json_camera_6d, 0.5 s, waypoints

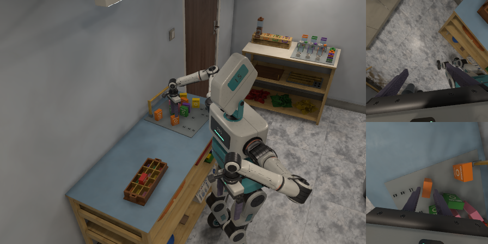R -63 -63 2335, 3 79 61, -49 -52 70, 44. L 195 357 1338, 2 79 61, -41 -55 73, 128. Base. Camera 1481, -2 -79 -61
{"right": {"position": [-0.063, -0.063, 2.335], "rotation": [-0.869, 0.320, -0.377, -0.494, -0.520, 0.697], "gripper": 0.044}, "left": {"position": [0.195, 0.357, 1.338], "rotation": [-0.911, 0.269, -0.314, -0.413, -0.549, 0.726], "gripper": 0.128}, "base": [0.000, 0.000, 0.000]}

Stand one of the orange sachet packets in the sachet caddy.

{"right": {"position": [-0.062, -0.039, 2.354], "rotation": [-0.869, 0.320, -0.377, -0.494, -0.521, 0.696], "gripper": 0.038}, "left": {"position": [0.195, 0.357, 1.338], "rotation": [-0.911, 0.269, -0.314, -0.413, -0.549, 0.726], "gripper": 0.128}, "base": [0.000, 0.000, 0.000]}
